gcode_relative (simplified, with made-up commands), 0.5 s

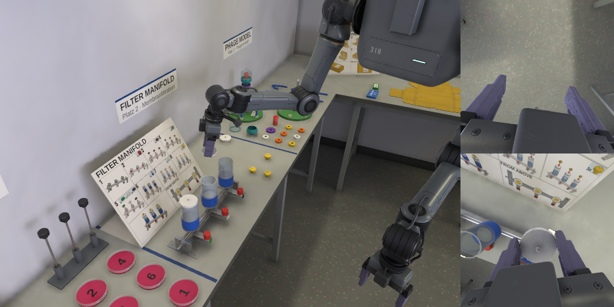R 495 -422 214, 16 -12 -98, -55 -83 1, 56. L 438 275 61, 0 0 -100, 0 -100 0, 94. Base. Camera 1116 437 904, -54 -63 -56, -76 65 0

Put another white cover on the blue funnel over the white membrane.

T1 G91 G1 X66.7 Y82.4 Z5.1 A0.0 B0.0 C0.0 S46.1
